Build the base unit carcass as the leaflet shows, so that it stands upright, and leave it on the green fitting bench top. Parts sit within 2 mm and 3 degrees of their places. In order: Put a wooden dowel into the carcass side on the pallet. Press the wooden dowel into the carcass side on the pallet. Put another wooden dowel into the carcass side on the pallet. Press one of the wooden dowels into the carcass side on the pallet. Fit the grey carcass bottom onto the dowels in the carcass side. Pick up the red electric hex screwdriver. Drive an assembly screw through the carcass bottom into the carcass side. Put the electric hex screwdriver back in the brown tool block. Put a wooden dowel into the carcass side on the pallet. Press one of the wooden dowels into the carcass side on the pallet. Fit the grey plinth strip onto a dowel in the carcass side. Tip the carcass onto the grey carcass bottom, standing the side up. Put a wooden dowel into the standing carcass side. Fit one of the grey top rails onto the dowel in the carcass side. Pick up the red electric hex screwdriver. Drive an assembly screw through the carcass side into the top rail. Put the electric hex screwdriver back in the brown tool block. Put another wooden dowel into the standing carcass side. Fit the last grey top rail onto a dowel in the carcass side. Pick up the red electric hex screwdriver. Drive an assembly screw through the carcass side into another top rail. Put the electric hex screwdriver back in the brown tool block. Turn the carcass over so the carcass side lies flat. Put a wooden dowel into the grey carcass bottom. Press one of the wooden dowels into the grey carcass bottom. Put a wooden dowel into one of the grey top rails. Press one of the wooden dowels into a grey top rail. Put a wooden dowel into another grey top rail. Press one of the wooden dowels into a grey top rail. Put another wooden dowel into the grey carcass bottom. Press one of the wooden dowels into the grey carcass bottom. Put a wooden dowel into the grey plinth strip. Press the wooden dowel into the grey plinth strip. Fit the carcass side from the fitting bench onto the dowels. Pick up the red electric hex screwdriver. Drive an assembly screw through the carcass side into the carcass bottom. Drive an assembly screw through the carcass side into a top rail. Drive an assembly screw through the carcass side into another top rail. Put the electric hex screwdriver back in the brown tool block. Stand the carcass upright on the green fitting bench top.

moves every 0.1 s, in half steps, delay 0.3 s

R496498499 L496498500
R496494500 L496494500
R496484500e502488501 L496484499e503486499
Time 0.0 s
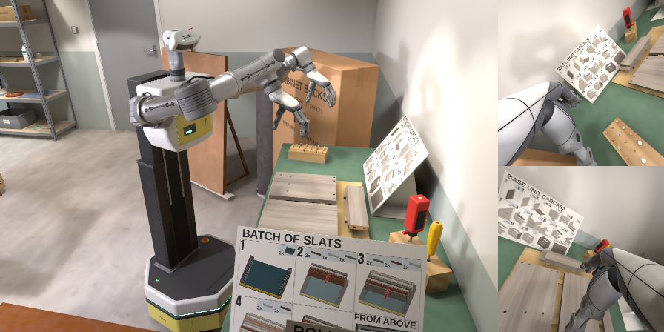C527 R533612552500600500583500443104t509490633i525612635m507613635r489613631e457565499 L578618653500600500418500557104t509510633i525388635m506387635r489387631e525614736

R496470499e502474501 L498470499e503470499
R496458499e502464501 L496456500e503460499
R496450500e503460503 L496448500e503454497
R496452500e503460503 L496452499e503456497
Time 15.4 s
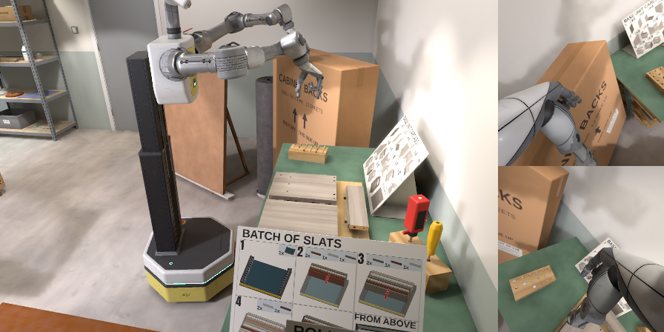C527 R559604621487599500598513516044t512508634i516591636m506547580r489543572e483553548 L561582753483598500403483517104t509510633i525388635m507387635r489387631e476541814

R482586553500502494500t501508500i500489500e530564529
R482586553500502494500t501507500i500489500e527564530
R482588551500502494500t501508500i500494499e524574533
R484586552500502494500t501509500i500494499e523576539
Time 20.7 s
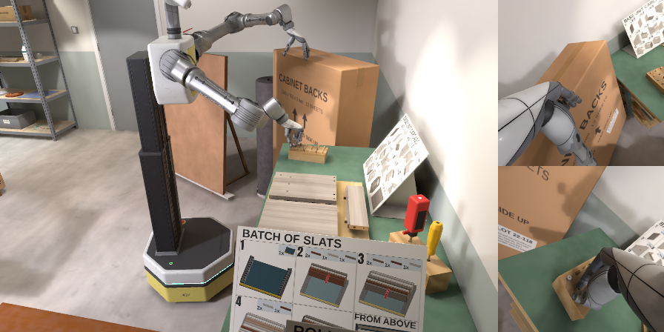C527 R550672655500600500599500511000t517539634i517559636m507548570r489546562e493603570 L561582753483599500403483517104t509510633i525388635m506387635r489387631e476542814

hold
hold
hold
hold
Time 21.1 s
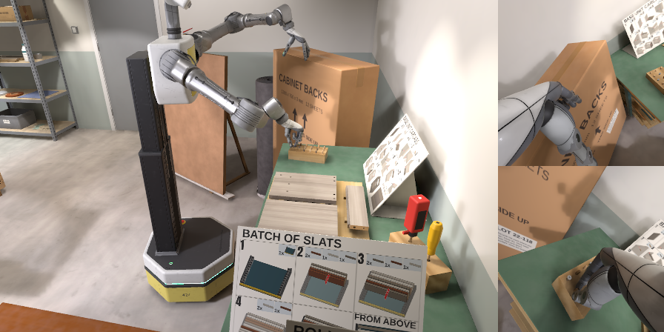C527 R550672655500600500599500511000t517539634i517559636m507548570r489546562e493603570 L561582753483599500403483517104t509510633i525388635m506387635r489387631e476542814

hold
hold
hold
hold
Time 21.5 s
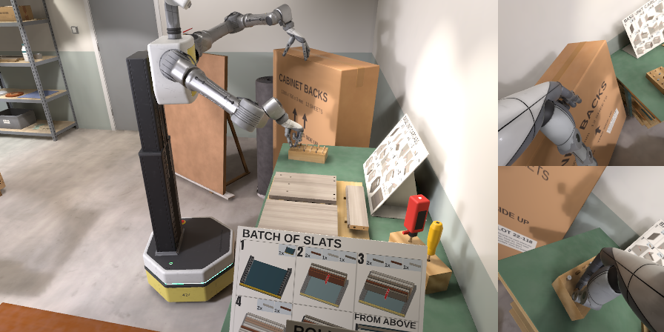C527 R550672655500600500599500511000t517539634i518559636m507548570r489546562e493603570 L561582753483599500403483517104t509510633i525388635m507387635r489387631e476542814

hold
R497496497
R497482497e505486498
R498464499e510476497
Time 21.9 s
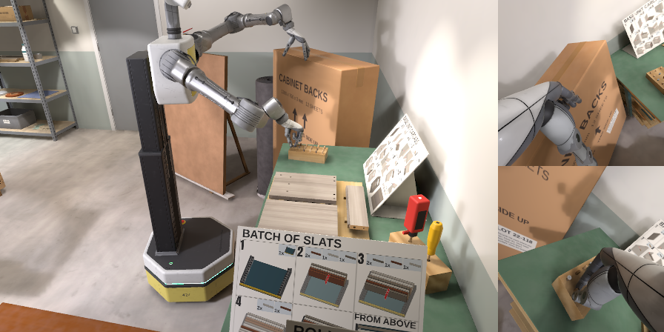C527 R550672655500600500599500511000t517539634i517559636m507548570r489546562e493603570 L561582753483599500403483517104t509510633i525388635m507387635r489387631e476542814

R498452495e509470493
R494450483e503466482
R489466446500502500500e481470456
R483486410500504500500e457474434
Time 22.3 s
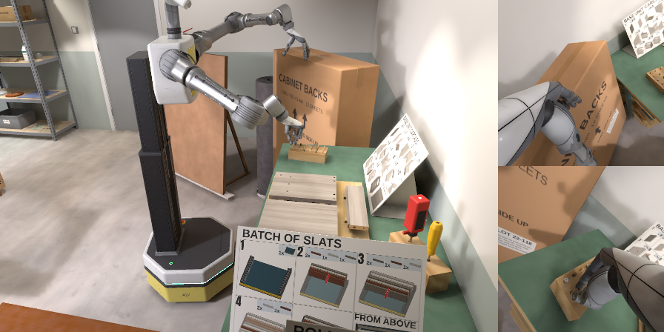C527 R550665654500600500599500511000t517539635i518559636m507548570r489546562e494598568 L561582753483598500403483517104t509510633i525388635m507387635r489387631e476541814

R480496391500506500500e443472424
R477498388500506500500e438468427
R476498390500504500500e434468432
R478498391500504500500e433460435
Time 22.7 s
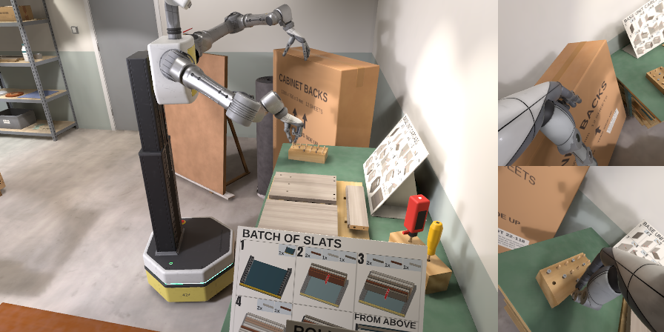C527 R547661637500600500600500508000t517539635i518558636m507548570r489546562e486592555 L561582753483598500403483517104t509510633i525388635m507387635r489387631e476542814

R480498391499504502500
R478498391499504502500
R477498393500506500500
R478496391t500508498i501492498
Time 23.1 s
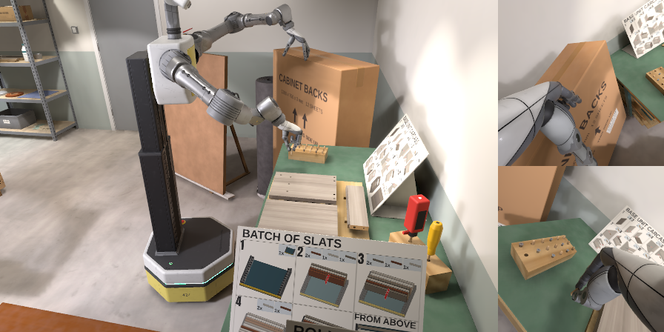C527 R543661613500600500600500505000t517539635i518558636m507548570r489546562e471583540 L561582753483599500403483517104t509510633i525388635m506387635r489387631e476542814

R478496391500504500500t500508498
R478496391500506500500t500509497e442450473
R478498391500506500500e446454479
R477498393500504500500t500508497e451456483
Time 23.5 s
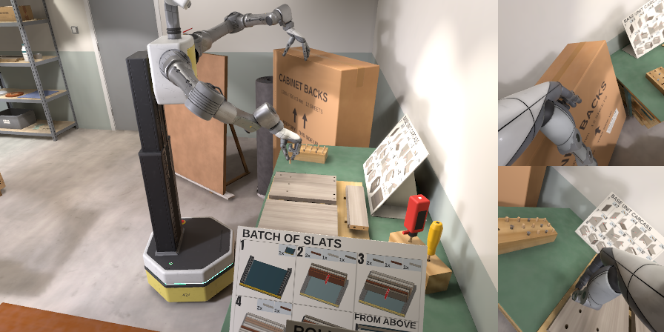C527 R538660589500600500600500501000t517539635i517559636m507548570r489546562e455574530 L561582753483599500403483517104t509510633i525388635m506387635r489387631e476542814

R478496395500504500500t500508498
R480498398500506500500t500508498
R483514423t500508498
R488528453t500508497
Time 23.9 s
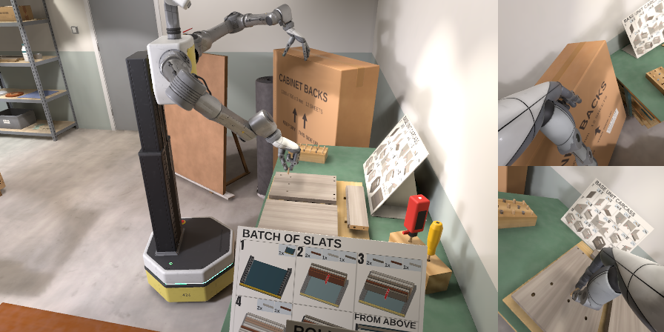C527 R534660565500600500600500498000t517540634i517559636m507548570r489546562e443563526 L561582753483599500403483517104t509510633i525388635m507387635r489387631e476542814

R495532479t500508497
R498530495t500508498
R497518501t500508498
R497504503t500508498
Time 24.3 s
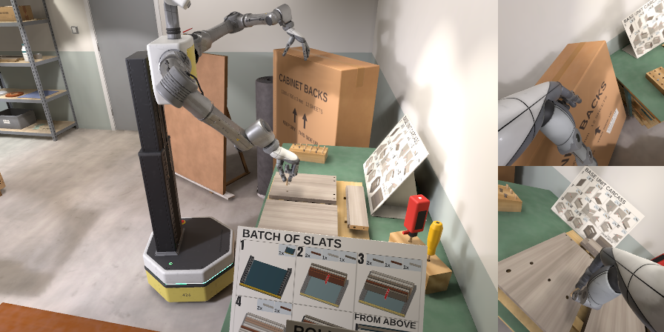C527 R532665553500600500600500496000t517540634i517559636m507548570r489546562e439564526 L561582753483599500403483517104t509510633i525388635m507387635r489387631e476542814

Rt500508497
Rt500508497
Rt500508498
Rt500508498
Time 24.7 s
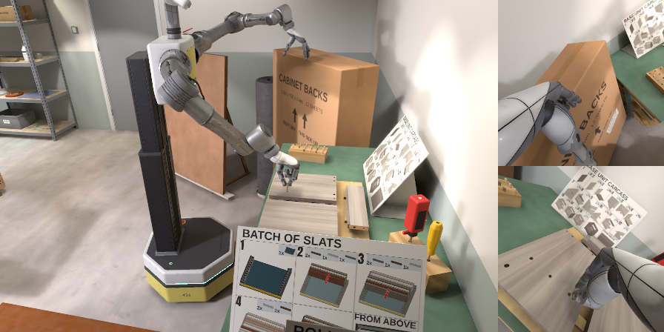C527 R532668553500600500600500496000t517540634i517559636m507548570r489546562e439566526 L561582753483599500403483517104t509510633i525388635m506387635r489387631e476542814

R499498502t500508498
R500498504t500508498
Rt500508498
Rt500508498
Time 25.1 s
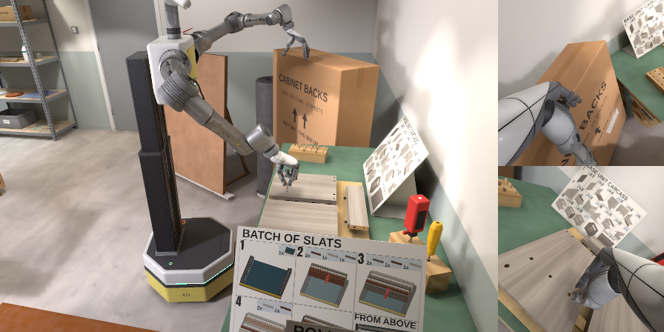C527 R532668553500600500600500496000t517540634i517559636m507548570r489546562e440566526 L561582753483599500403483517104t509510633i525388635m506387635r489387631e476542814

Rt500508497
Rt500508497
Rt500508497i502491497
R497502501t500508498
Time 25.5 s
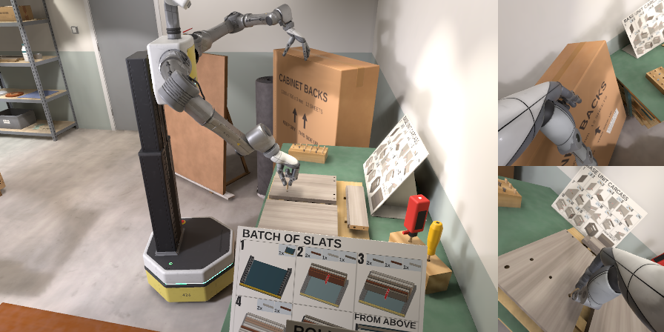C527 R532668553500600500600500496000t517540635i517559636m507548570r489546562e440566526 L561582753483599500403483517104t509510633i525388635m506387635r489387631e476542814

R499504502t500508498
R499506502t500508498
R497504501t500508497
R497502501t500508497
